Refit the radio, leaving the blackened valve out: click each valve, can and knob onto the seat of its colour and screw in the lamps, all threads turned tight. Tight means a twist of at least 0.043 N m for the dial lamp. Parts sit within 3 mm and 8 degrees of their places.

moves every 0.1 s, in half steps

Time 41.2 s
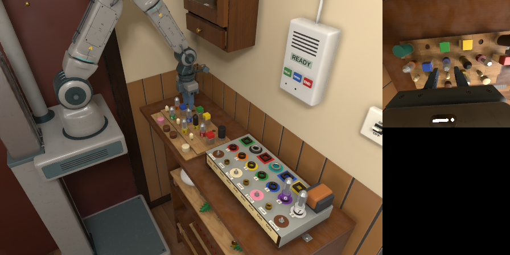C537 R488673513499600499548500412038e444541490

hold
hold
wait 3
R500524497
R500548497
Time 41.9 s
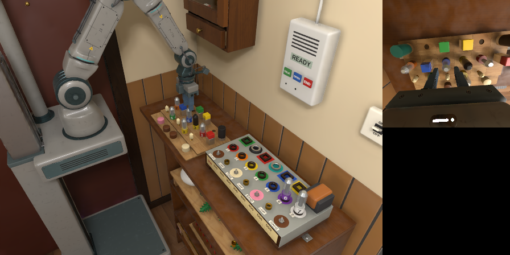C537 R488674512500600500548500412038e445542490

R500566500
R501570501
R500560500
R500542500
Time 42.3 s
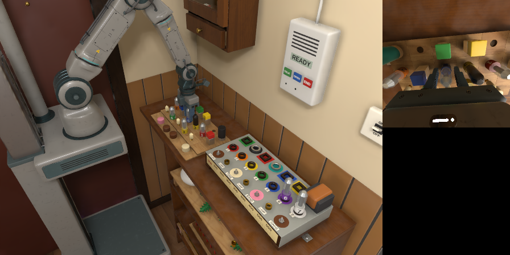C537 R488688512499600499548500412038e453550495

R500522500
hold
hold
R500498500500500500462
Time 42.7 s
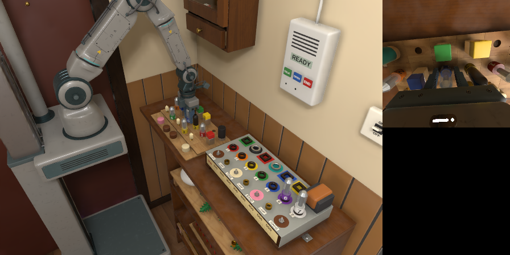C537 R488691512499600500548500412038e455552496

hold
hold
hold
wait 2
R500476500
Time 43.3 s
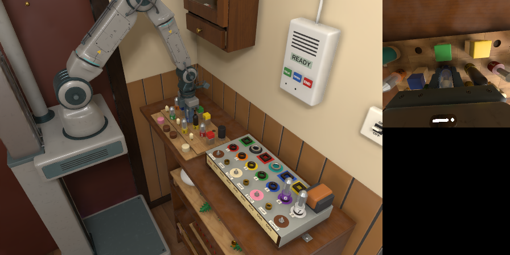C537 R488691512499600499548500412025e455552496

R500448497
R498412489
R498392474
R497406446
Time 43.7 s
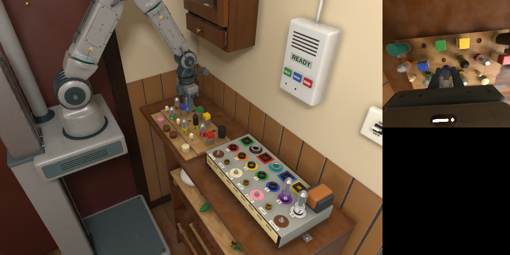C537 R488671509500600500548500412025e445541489

R500436416
R518470392
R538490379
R555498379
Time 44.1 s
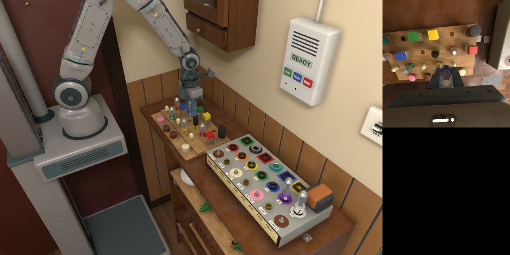C537 R492665488499600500548500412025e441536476

R565498384
R570498387
R575498389
R579498390
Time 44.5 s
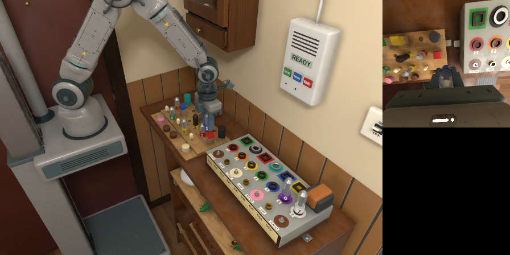C537 R507665464499600500548501412025e449540464

R581496393
R581496393
R581496393
R581498393
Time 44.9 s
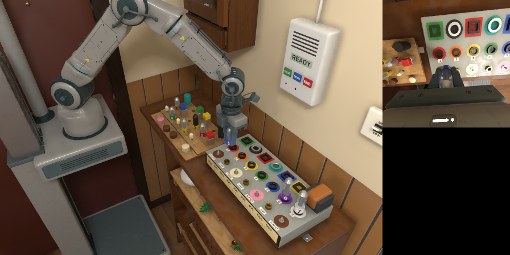C537 R527664438499600500548501412025e458549453

R580498395
R579500393
R581504393
R580512395
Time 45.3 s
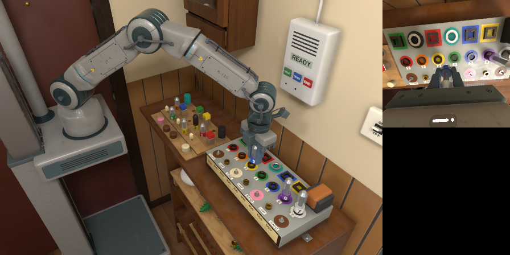C537 R542665418499600500548501412025e468564441

R575518402
R556526428
R533530459
R515518484
